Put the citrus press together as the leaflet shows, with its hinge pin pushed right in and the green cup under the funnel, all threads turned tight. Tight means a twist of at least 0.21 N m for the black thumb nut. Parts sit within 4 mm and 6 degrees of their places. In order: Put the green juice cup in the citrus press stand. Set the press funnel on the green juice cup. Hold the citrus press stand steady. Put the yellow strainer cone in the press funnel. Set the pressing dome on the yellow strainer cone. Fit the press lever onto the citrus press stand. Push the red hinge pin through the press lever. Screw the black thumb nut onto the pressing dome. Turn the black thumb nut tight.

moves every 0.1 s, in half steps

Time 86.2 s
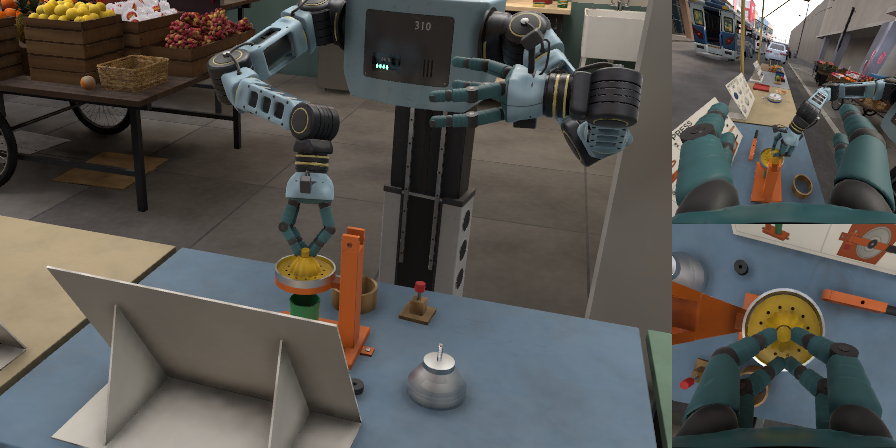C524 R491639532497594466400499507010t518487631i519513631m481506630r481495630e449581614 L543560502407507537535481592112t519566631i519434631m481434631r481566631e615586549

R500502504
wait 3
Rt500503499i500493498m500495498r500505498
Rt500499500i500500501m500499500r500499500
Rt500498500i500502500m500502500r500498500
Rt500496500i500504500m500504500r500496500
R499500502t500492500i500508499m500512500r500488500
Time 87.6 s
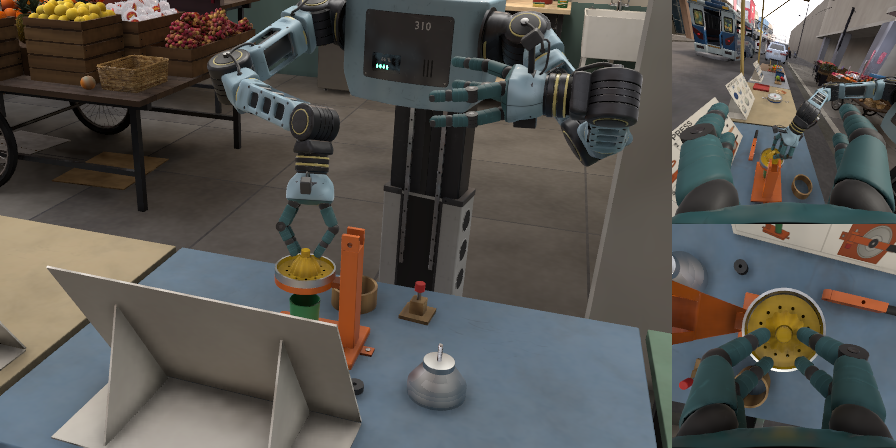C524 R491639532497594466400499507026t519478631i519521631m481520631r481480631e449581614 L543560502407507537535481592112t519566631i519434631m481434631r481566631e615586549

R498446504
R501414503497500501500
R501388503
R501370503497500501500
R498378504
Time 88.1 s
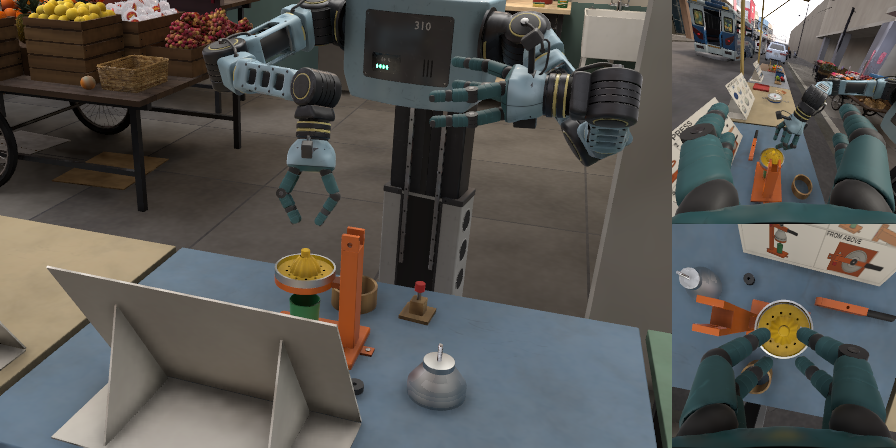C524 R491621532497593465400499507026t519479631i519521631m481521631r481479631e447573613 L543560502407507537535481592112t519566631i519434631m481434631r481566631e615586549

R498404504498500499500
R498440504498500499500
R498470504
hold
hold
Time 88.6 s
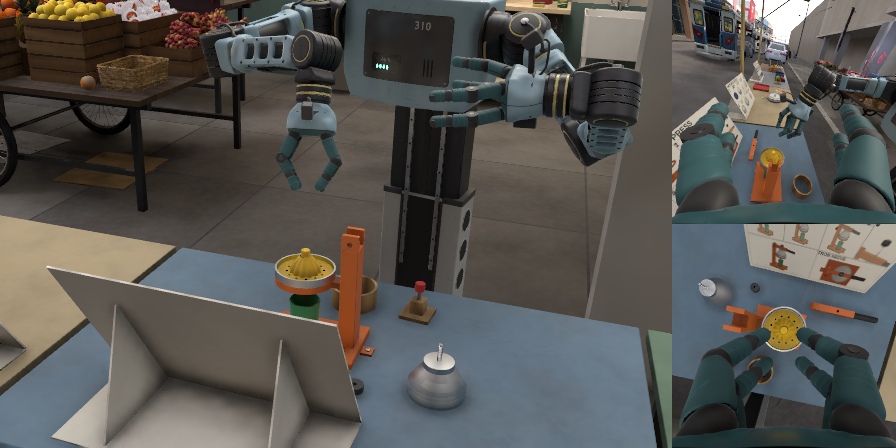C524 R491608532497593464400499507026t519479631i519521631m481521631r481479631e446568612 L543560502407507537535481592112t519566631i519434631m481434631r481566631e615586549

R501498503
hold
hold
B505503500
B515508500
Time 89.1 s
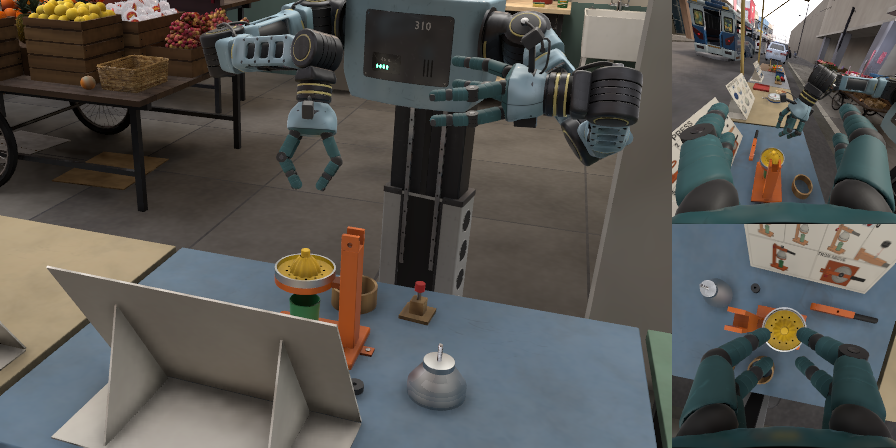C524 R491607531497593463400500507026t519479631i519521631m481521631r481479631e446568611 L543559501407507537535481592112t519566631i519434631m481434631r481566631e615586548

B525513501
B534518501
B541522501
B546524501
B549525501
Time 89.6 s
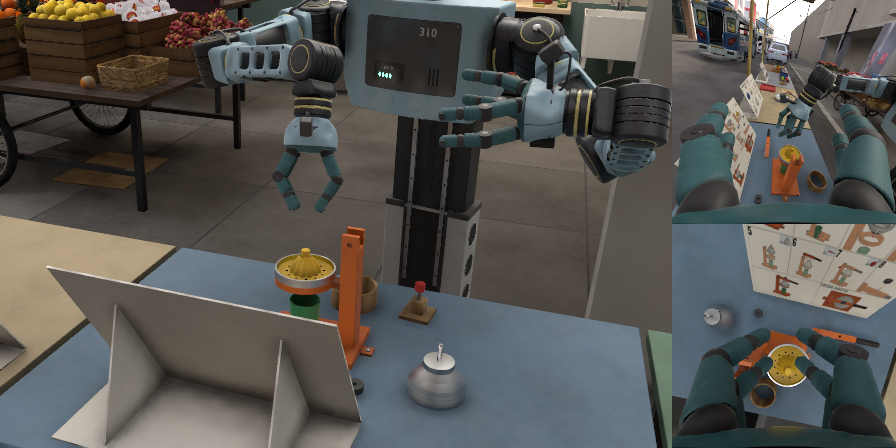C524 R492608507497593464400500507026t519479631i519521631m481521631r481479631e447568590 L543560477407507536534480592112t519566631i519434631m481434631r481566631e615586527

B549526501
B546524501
B540521501
B534518501
B525514501
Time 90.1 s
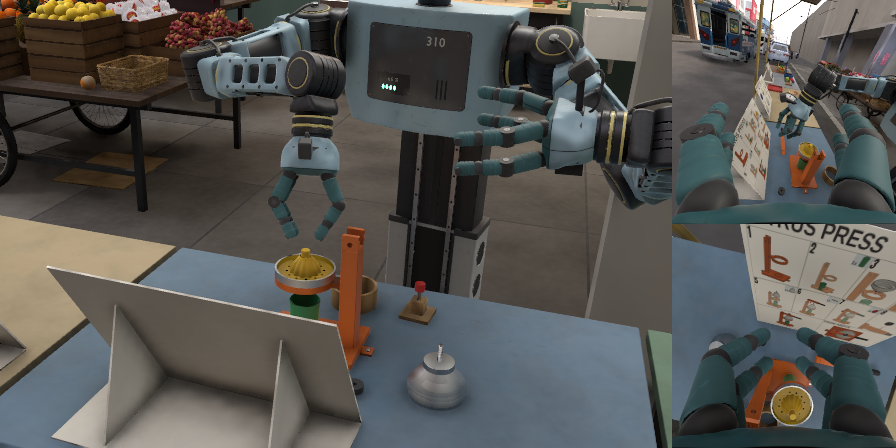C524 R492608482497593464400499507026t519479631i519521631m481521631r481479631e447568564 L544560452407507536534480592112t519566631i519434631m481434631r481566631e617586502

B515508500
hold
hold
hold
hold
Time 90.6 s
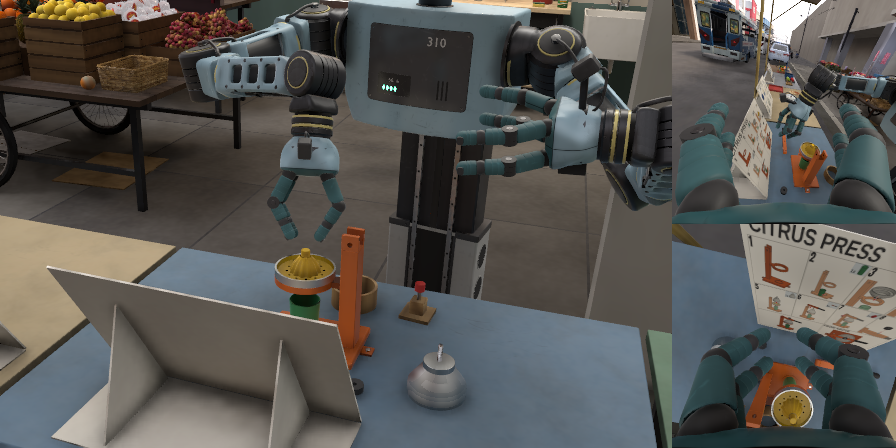C524 R492607481497593463400500507026t519479631i519521631m481521631r481479631e447568560 L544559451407507536534481592112t519566631i519434631m481434631r481566631e617586498

hold
R486510506503490504500t500499500i500501500m500501500r500499500 L499512502503498490500t500497500i500504500m500504500r500496500
R465516521508478506500 L496524512503494479500t500488500i500512500m500512500r500488500
R434530543514460512500 L493548528506490461500t500488500i500512500m500512500r500488500
R406544561519444516500 L490570538509484444500t500497501i500504501m500504501r500496501
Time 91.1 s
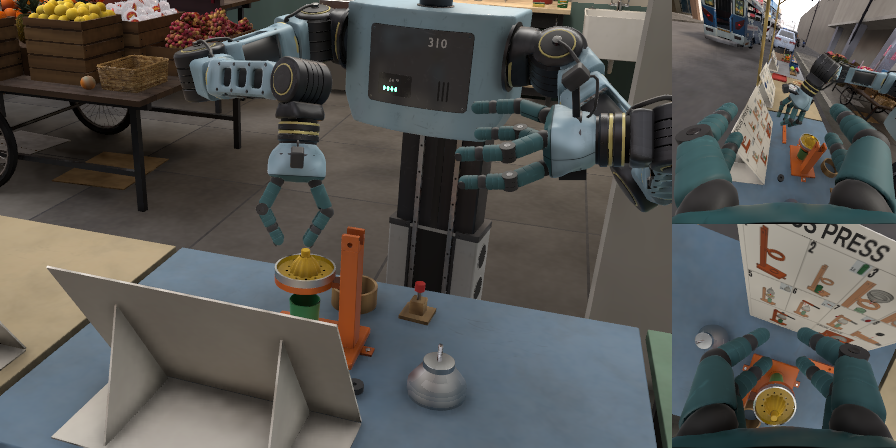C524 R486611484498595468401495491028t519478631i519522631m481521631r481478631e444568562 L544565452408520533527474593094t519555631i519445631m481445631r481555631e619586499

R387558571522432518500 L488592543511480432500t500489502i500519502m500519502r500481502
R379564574525426517500 L485602544511476427500t500496500i500506501m500506501r500494501
R376564575526424515500 L482610545509472427500t500485500i500521500m500521500r500479500
R378566576525422512500 L482614547508470430500t500503498i500494498m500494498r500506498
R381566580523422511500 L479618552504466433500
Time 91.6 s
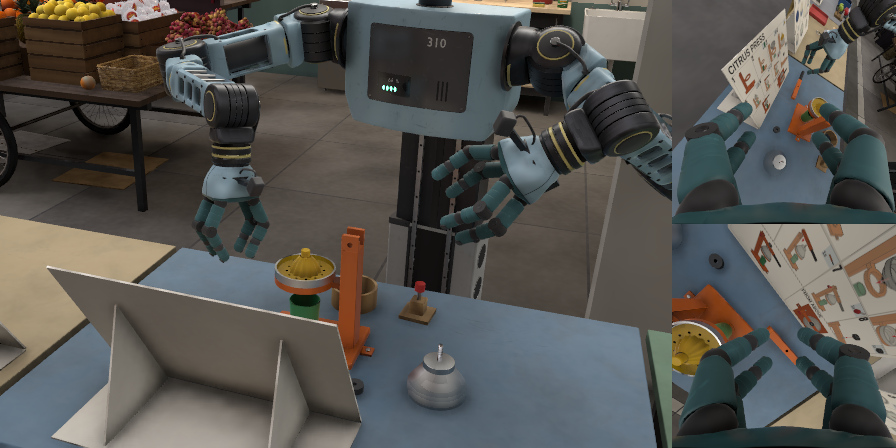C524 R460625500500599485421491439028t519478631i519522631m481522631r481478631e432570578 L540590461425563519491461592076t519548632i519456633m481456633r481544633e629584503

R382568582522422511500 L479622556501466438500
R383568583519424507500 L484624564497464443500
R390564579518426504500 L492626567495462446500
R410550565514440503500 L505628576493460452500
R437536547512456504500 L516626581491460460500
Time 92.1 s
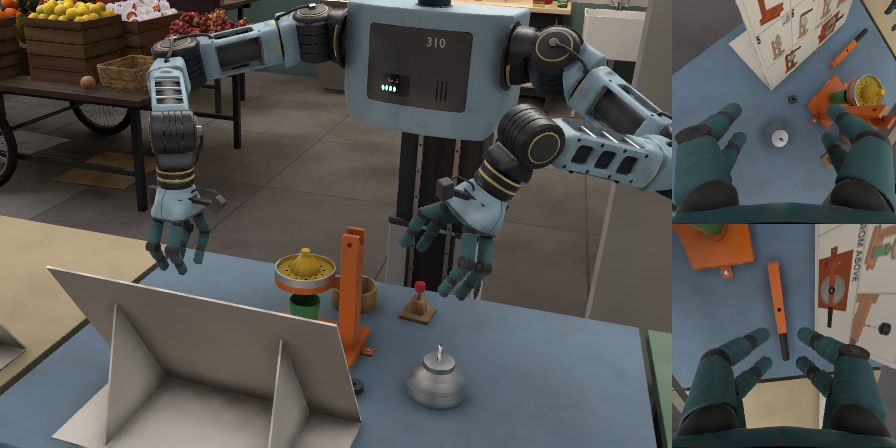C524 R437639516501600498463498407028t519478631i519522631m481522631r481478631e427571592 L539618474454589499452476584088t519552631i519448631m481448631r481552631e632584505

R466518528507476504500 L527626585488460465500
R489508513504488502500 L535626582486460469500
L537630574486460473500
L532628562485462477500
L520606541488472483500
